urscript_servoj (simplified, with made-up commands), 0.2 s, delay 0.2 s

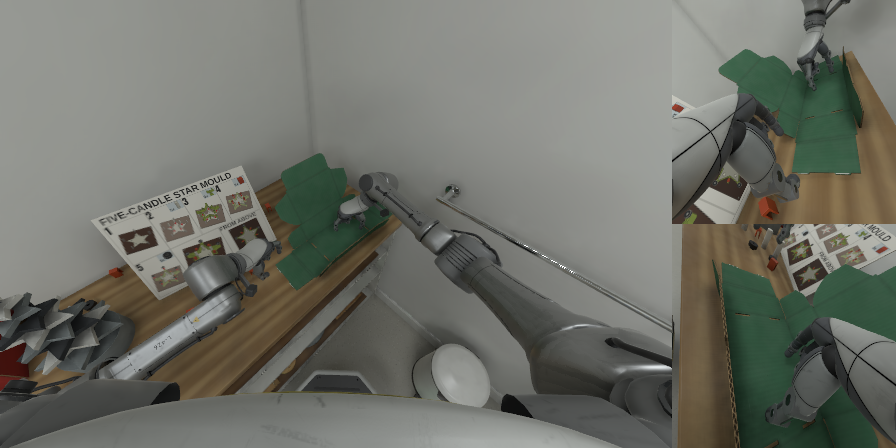R joints 47 16 -39 64 72 -72 -61, 670 -31 39, 0 -1 -100, -7 100 -1, 54, tips 11 3 134, 16 99 135, 7 47 80, -11 43 72. L joints -3 44 -37 131 5 -54 42, 473 210 106, 18 -14 -97, -93 31 -22, 41, tips 13 -11 130, 16 -90 131, 7 -47 80, -11 -44 71. Torso joints 878. Base. Head 2 51. Camera 131 4 730, 63 2 -78, 3 -100 0
right: servoj([0.8151, 0.2734, -0.6746, 1.1147, 1.2553, -1.2640, -1.0573])
right: rq_move(123)
right: set_thumb([0.011, 0.003, 0.134])
right: set_index([0.016, 0.099, 0.135])
right: set_middle([0.007, 0.047, 0.080])
right: set_ring([-0.011, 0.043, 0.072])
left: servoj([-0.0552, 0.7767, -0.6487, 2.2925, 0.0836, -0.9450, 0.7243])
left: rq_move(154)
left: set_thumb([0.013, -0.011, 0.130])
left: set_index([0.016, -0.090, 0.131])
left: set_middle([0.007, -0.047, 0.080])
left: set_ring([-0.011, -0.044, 0.071])
set_torso([0.878])
set_base([0.000, 0.000, 0.0000])
set_head([0.0281, 0.8881])

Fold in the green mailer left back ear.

right: servoj([0.8222, 0.2238, -0.6846, 0.9660, 1.2640, -1.2025, -1.1630])
right: set_thumb([0.011, 0.002, 0.134])
right: set_index([0.016, 0.098, 0.135])
left: servoj([-0.0469, 0.7778, -0.6492, 2.2840, 0.0940, -0.9443, 0.7232])
set_head([0.0274, 0.8861])
